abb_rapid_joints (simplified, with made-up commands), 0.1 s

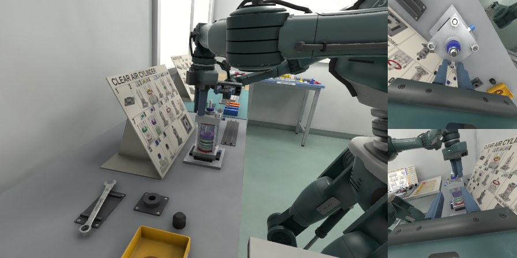R joints 29 68 -51 86 -12 71 -112, 424 -256 967, 12 99 -1, 99 -12 0, 40. L joints 83 5 -86 76 81 -92 103, 477 -37 950, 1 1 -100, -54 84 0, 21. Torso joints 415. Base. Camera 376 608 1143, 16 -92 -37, -98 -20 7
T_ROB_R: MoveAbsJ [28.9,67.8,-51.3,85.5,-11.7,70.6,-111.8], v10, fine, tool0;
T_ROB_R: g_MoveTo 40.4;
T_ROB_L: MoveAbsJ [82.7,5.3,-86.0,76.5,81.5,-91.9,103.2], v10, fine, tool0;
T_ROB_L: g_MoveTo 21.1;
Set_torso [415.3];
Set_base [0.0,0.0,0.0];

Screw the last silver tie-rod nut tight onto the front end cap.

T_ROB_R: MoveAbsJ [28.9,67.8,-51.3,85.5,-11.7,70.7,-111.9], v10, fine, tool0;
T_ROB_L: MoveAbsJ [81.8,5.0,-84.8,76.3,80.2,-92.9,128.2], v50, fine, tool0;
Set_base [0.0,-0.1,0.0];
